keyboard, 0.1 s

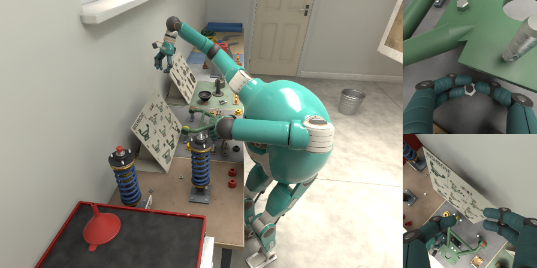R -204 486 1237, -30 93 -22, -59 0 81, 42, tips 0 -30 129, 12 29 130, -12 29 130. L 86 889 1201, -29 82 49, 95 21 22, 9, tips 0 16 129, 12 -5 129, -12 -15 130. Base. Camera 895, 0 58 81, 100 0 0

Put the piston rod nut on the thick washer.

L> a1 r7 s1 e1 x9
